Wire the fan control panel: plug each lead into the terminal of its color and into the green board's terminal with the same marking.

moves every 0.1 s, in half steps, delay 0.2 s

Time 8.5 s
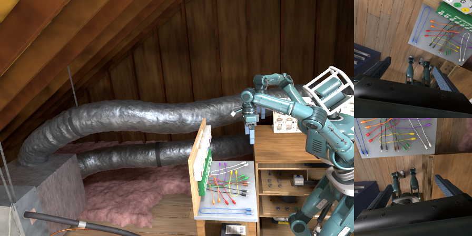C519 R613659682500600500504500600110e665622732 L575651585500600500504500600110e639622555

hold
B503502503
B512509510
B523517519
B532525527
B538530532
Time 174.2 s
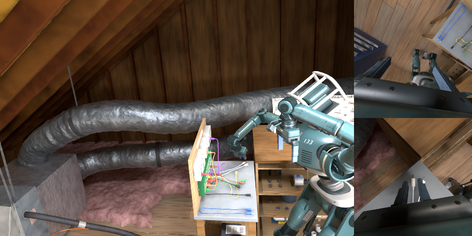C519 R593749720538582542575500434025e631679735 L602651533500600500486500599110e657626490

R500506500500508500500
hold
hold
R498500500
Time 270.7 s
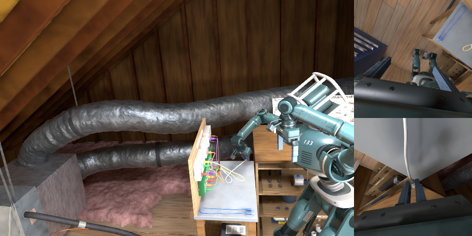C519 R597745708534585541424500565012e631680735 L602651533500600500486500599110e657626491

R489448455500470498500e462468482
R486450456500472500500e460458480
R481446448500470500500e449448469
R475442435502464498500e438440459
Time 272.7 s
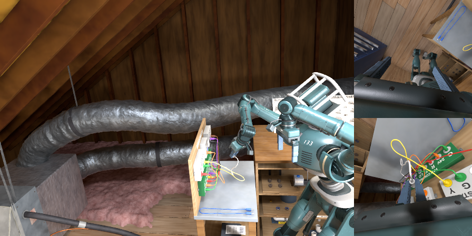C519 R558699635464582544423501436012e592637682 L602651533500600500486500599110e657627491

R428510436500460502500
R428514442500460502500
R428520454500462502500
R429522468498462502500
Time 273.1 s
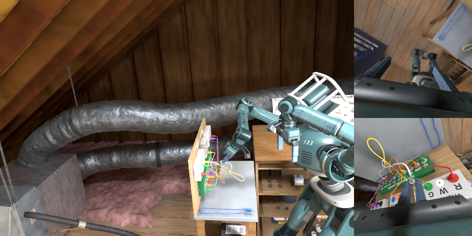C519 R544700620453582531446501416012e587640674 L602651533500600500486500599110e657626491

R437520485498466502500
R450514499500474502500
R467508505500484502500
R484504502500492500500
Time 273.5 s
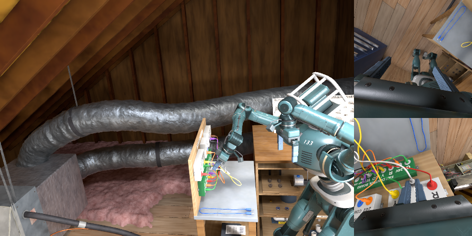C519 R529704612445582517471501404012e584646672 L602651533500600500486500599110e657626491

R492502501500496500500
R496502502
R498500502
hold
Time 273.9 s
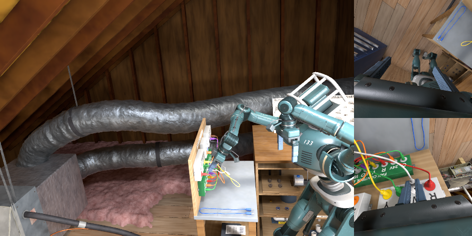C519 R524705613444582512479501402012e583648674 L602651533500600500486500599110e657626491

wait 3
R498500502
R494498503
R491498505
R490500503
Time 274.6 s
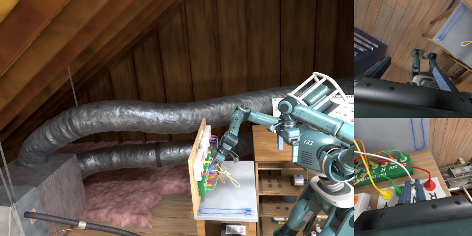C519 R524705613444582512479501402012e583649674 L602651533500600500486500599110e657626491

R490500503
R490500501
R488500503
R486500503
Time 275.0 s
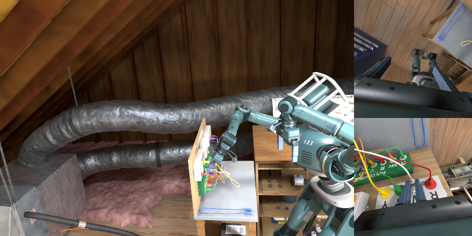C519 R522705614444582512479501402012e583649674 L602651533500600500486500599110e657626491

R486500503
R486500503
R483500504
R481500504
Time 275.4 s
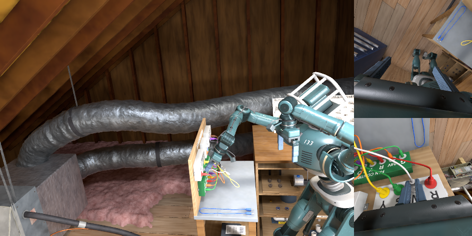C519 R520705614444582512479501402012e583650673 L602651533499600500486500599110e657626491

R477500506500500504500
R473500505
R471500505
R473498505
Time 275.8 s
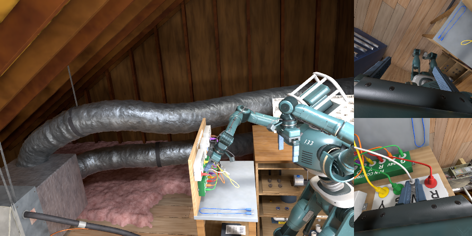C519 R519705614445583512479501402012e583650673 L602651533499600500486500599110e657626491

R467498507
R463498508
R494504499500500500500
hold
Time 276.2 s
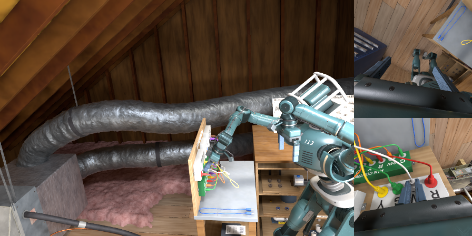C519 R518705615447584512480501402012e582651673 L603651533499600500486500599110e657626491

hold
R496504500
hold
hold
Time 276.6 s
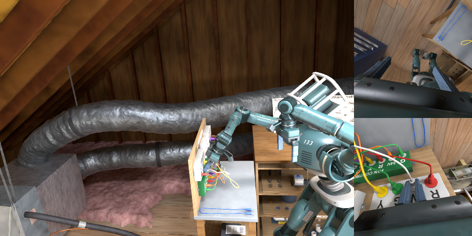C519 R518705615447584512480501402012e582651673 L602651533500600500486500599110e657626491

R500504498
R502504498
hold
hold
R504504498500500498513
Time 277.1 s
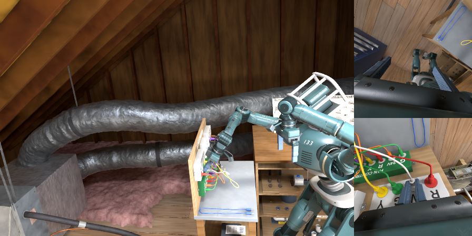C519 R518705615446583512480501402012e582651673 L602651533500600500486500599110e657626491

hold
hold
hold
hold
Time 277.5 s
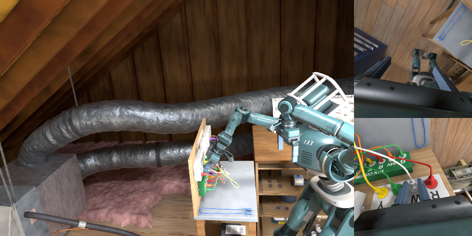C519 R518706614447584512480502402025e582651673 L602651533500600500486500599110e657626491

R506492497498500498500
R517484494499500494500
R535474488497500488500
R556472480496498481500
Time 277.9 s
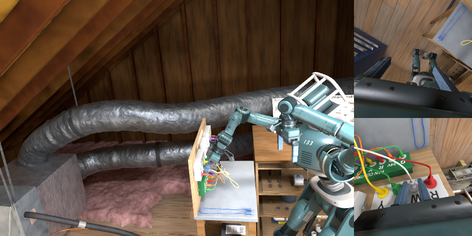C519 R519705614448585512479501402025e582651673 L602651533500600500486500599110e657626491

R574480470495498475500e507482493
R586492463493498469500e503486486
R589506457493498467500
R587518457494498465500
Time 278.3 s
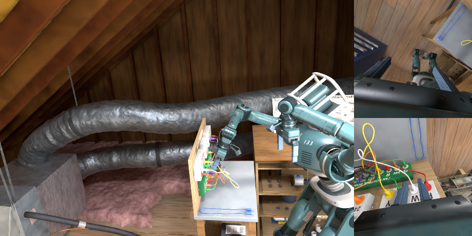C519 R533700609461592509480501402025e584648673 L602651533500600500486500599110e657626491

R583530456494500465500
R581538454494500465500
R575550456494498465500e486530476
R569558457493498467500e486536476
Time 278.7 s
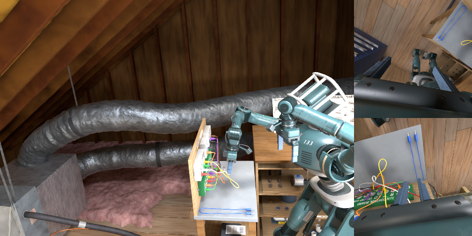C519 R551705599486599504481501402025e582649669 L602651533500600500486500599110e657626491

R560566460493500467500e484548476
R554572461494498465500e485558474
R544580464494498465500e487564474
R533586469493498467500e489570473
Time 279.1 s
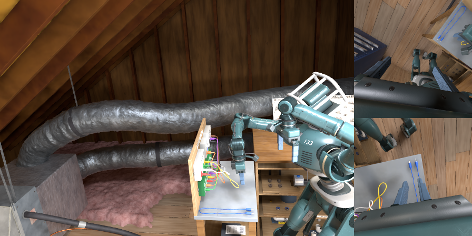C519 R566718590511599499482501402025e579658663 L602651533500600500486500599110e657626491

R521592476493500467500e493576475
R510594483493500467500
R501588492493498467500
R494574497493498469500
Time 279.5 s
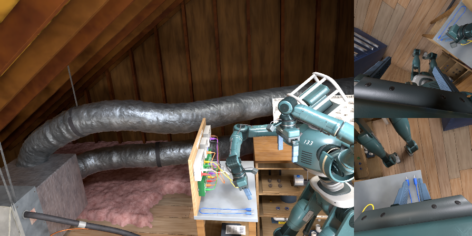C519 R572737584536593495484501401025e577673657 L602651533500600500486500599110e657626491

R494550499494500477500
R498530500495500485500
R500514500499500492500
R498506500500500496500
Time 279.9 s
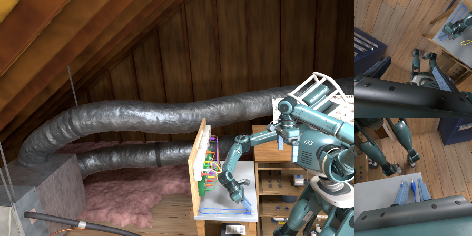C519 R572751583555583491485500401025e578689652 L602651533500600500486500599110e657626491

R498502500500500498500
hold
hold
hold
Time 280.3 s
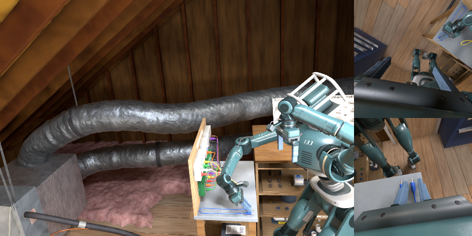C519 R571752583557581491485500401025e578691650 L602651533500600500486500599110e657626491

hold
R497510506500504502500
R493520509500508502500
R493526507500508500500
R498526502e500508496
R500524500
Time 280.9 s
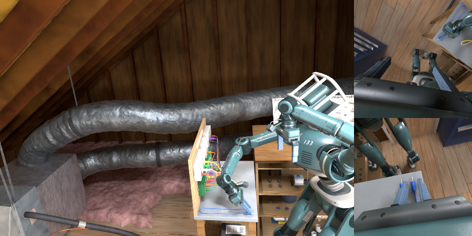C519 R571754584556582489482500402025e578692651 L602651533500600500486500599110e657626491

R500516500
R500512500
R500506500
R500504500
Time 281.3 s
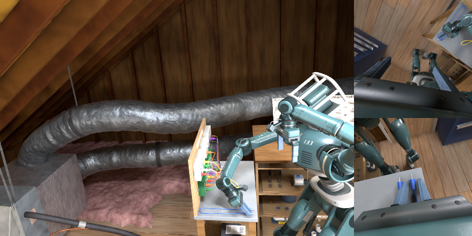C519 R571759585556582488480500402025e579694651 L602651533500600500486500599110e657626491

R500504500500500500475
hold
hold
hold
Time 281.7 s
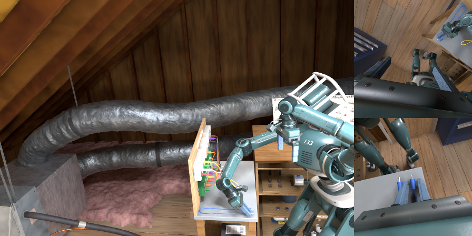C519 R571760585557582489480500402020e579694651 L602651533500600500486500599110e657626491

hold
hold
R500492496500502502500
R500478496500506502500
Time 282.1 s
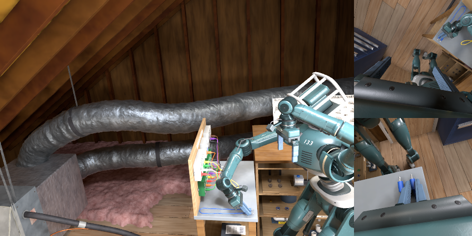C519 R571760585557582489480500402013e579694651 L602651533500600500486500599110e657626491

R506466499500518500500
R514460497500530498500
R525462495500536498500e494474558
R529466493500536500500
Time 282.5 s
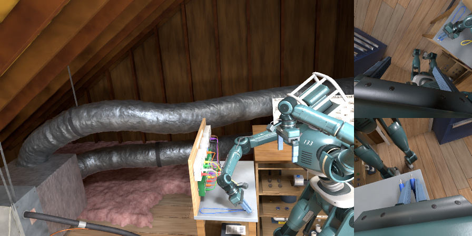C519 R572755584555582484471500404013e578692654 L602651532500600500486500599110e657626491

R521480496500522500500
hold
hold
R500502500
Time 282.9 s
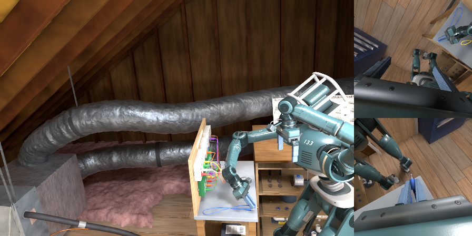C519 R577749583550582473452500412013e577688665 L602651533500600500486500599110e657626491

hold
hold
R505500511500508500500
R512498523500518500500
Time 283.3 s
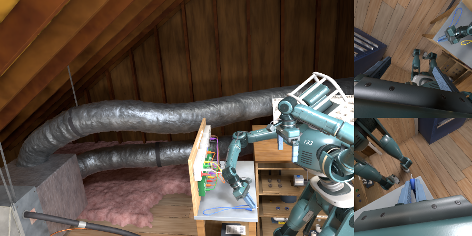C519 R576749583550582473452500412013e577688665 L602651533500600500486500599110e657626491

R516498542500528500500
R520498556500534500500
R519496564500538500500
R517494566500538498500e532480598
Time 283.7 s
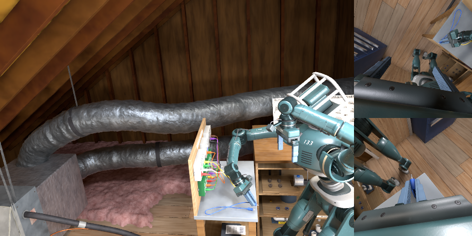C519 R579749590545582465439500421013e578687674 L602651533500600500486500599110e657626491

R515494568500538498500e538476595
R511496568500538500500
R509496567500538500500
R509496567500538498500
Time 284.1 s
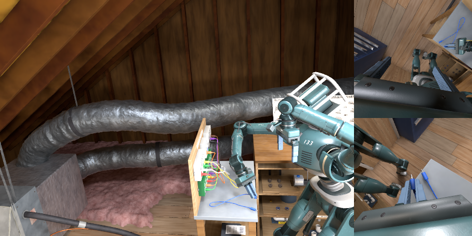C519 R583748604533582453418500442013e585683696 L602651533500600500486500599110e657626491

R507496569500538498500
R503494569502538500500
R501494568502538500500
R499494568500538500500
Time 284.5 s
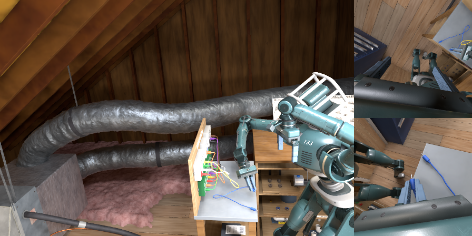C519 R585747619518582445405500468013e598681714 L602651533500600500486500599110e657626491

R499494570500538500500
R497494570500538500500
R495494568500538498500
R493494568500538498500
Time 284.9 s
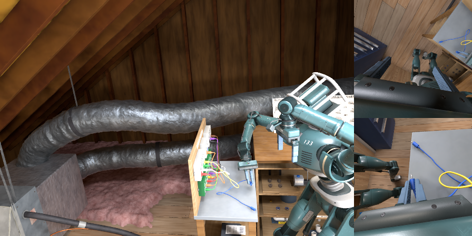C519 R585745633501582442400500497013e615680728 L602651533500600500486500599110e657626491

R491492567502538500500
R489492569502538500500
R487492569500538500500
R485490567500538500500
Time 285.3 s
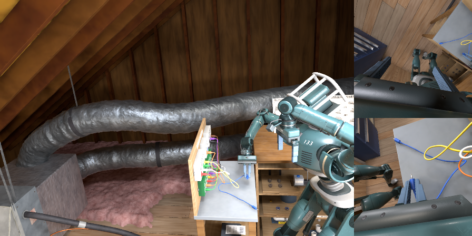C519 R583743648485582445404500526013e633680736 L602651533500600500486500599110e657626491

R483490565500538500500
R481490564500538500500e560506502
R479490566500538500500e552508499
R475490564500538500500e538506498
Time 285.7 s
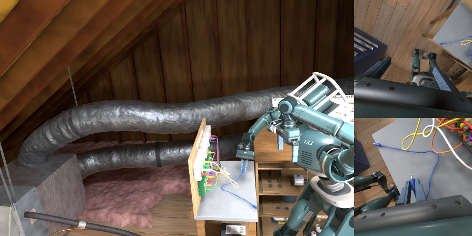C519 R580741662470582451415500553013e648679738 L602651533500600500486500599110e657626491

R473490562500540500500e532500499
R470490559500538500500e522506498
R466488559500538500500e512504499
R464488557500538500500
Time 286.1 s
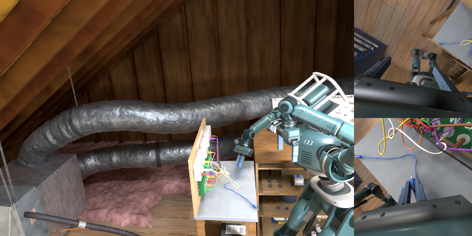C519 R574739676457582462434500575013e658680738 L602651533500600500486500599110e657626491

R460490554502538500500
R455492550502540500500
R449492545500540500500
R447494541500538500500
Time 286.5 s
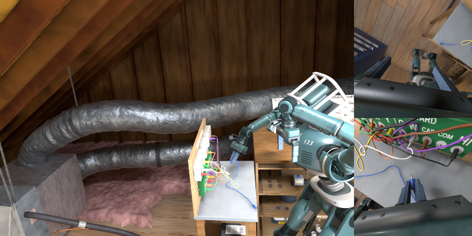C519 R566737688448582476459500591013e659681738 L602651533500600500486500599110e657626491

R442496534500538500500
R439500526500538500500
R442508516500538500500
R449516509500538500500
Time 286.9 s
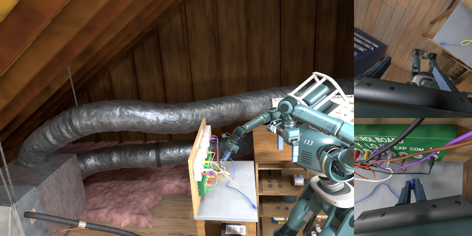C519 R554736697443582492487500599013e650680738 L602651533500600500486500599110e657626491

R459520504500534500500
R472520499500526502500
R484516498500516502500
R494510499500508500500
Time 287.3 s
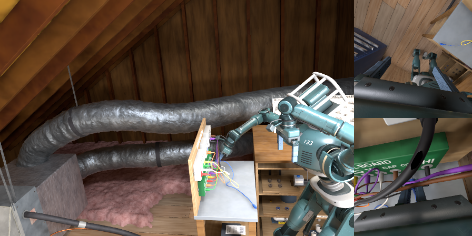C519 R543739699443582508513500599013e636679736 L602651533500600500486500599110e657626491

R498506502500504498500
R498504500500502500500
hold
hold
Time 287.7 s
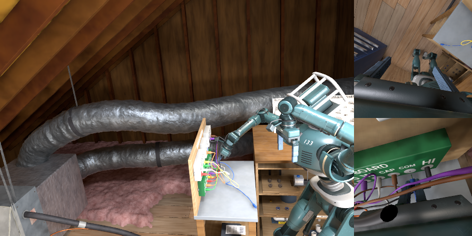C519 R542741699444582511519500598013e631679735 L602651533500600500486500599110e657626491

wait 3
R498500500
R494500499
R492500499
R490500501
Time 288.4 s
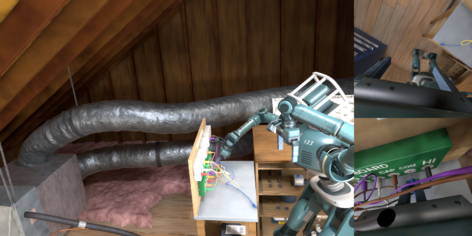C519 R542741698443582511519500598013e631679735 L602651533500600500486500599110e657626491

R488500503
R488500503
R490500503
R488500503
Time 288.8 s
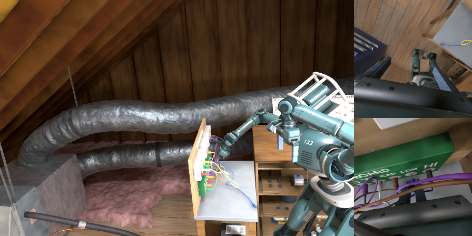C519 R539741699443582511519500598013e629679735 L602651533500600500486500599110e657626491

R486500503
R484498502
R484498502
R481498504
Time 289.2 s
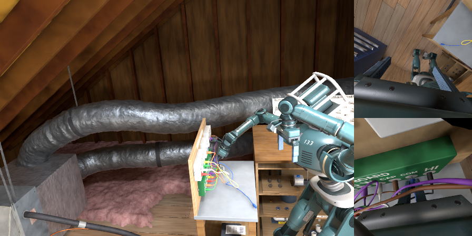C519 R538742699444582512520500598013e628679734 L602651533499600500486500599110e657626491

R477498504
R473500505
R471500505
R473498505
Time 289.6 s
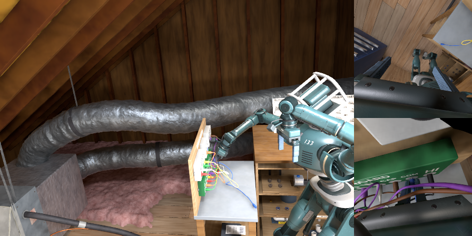C519 R536742699445583512520499598013e627679734 L602651532499600500486500599110e657626491

R469498507500500504500
R463498508
R496504502500500502500
R496502502
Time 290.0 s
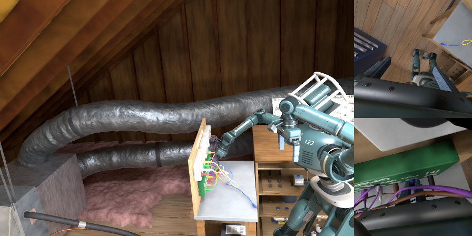C519 R536742699446584511520500598013e626679733 L603651532499600500486500599110e657626491

hold
hold
hold
hold
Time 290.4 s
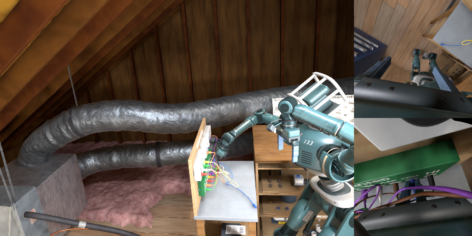C519 R536742699446583511520500598013e626679733 L602651532499600500486500599110e657626491

R496498500502500504500
R500498500
hold
R500498498500500502500
hold
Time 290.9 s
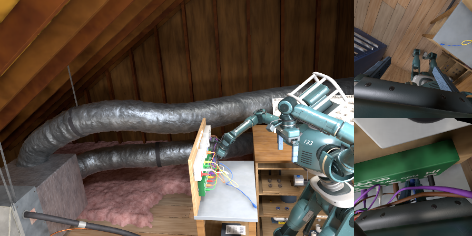C519 R536742699444582512520499598013e627679733 L602651533500600500486500599110e657626491

hold
R500498498500500502512
hold
R502498500
hold
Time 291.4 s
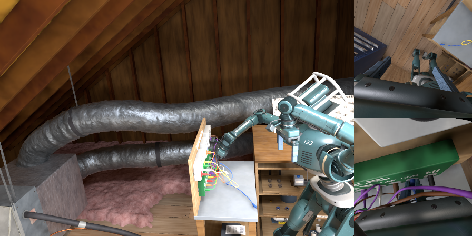C519 R536742699444582512520500598014e627679734 L602651533500600500486500599110e657626491

R506498501500498498500
R516490498500494498500
R529480493500490500500
R543470488500484500500
